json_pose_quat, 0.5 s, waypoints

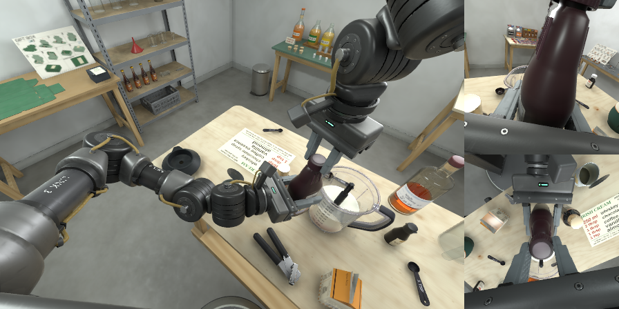R 399 -144 383, 0 1 -100, 80 60 1, 32. L 406 -159 266, 36 -92 -17, -93 -36 -1, 52. Base. Head 5 49. Camera 129 6 693, 66 6 -75, 9 -100 0
{"right": {"position": [0.399, -0.144, 0.383], "rotation": [0.000, 0.449, 0.894, 0.003], "gripper": 0.032}, "left": {"position": [0.406, -0.159, 0.266], "rotation": [0.360, 0.630, -0.434, 0.534], "gripper": 0.052}, "base": [0.000, 0.000, 0.000], "head": [0.086, 0.849]}

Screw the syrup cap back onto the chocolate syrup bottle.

{"right": {"position": [0.399, -0.143, 0.380], "rotation": [-0.002, 0.826, 0.564, 0.005], "gripper": 0.025}, "left": {"position": [0.405, -0.159, 0.268], "rotation": [0.359, 0.629, -0.434, 0.535], "gripper": 0.048}}
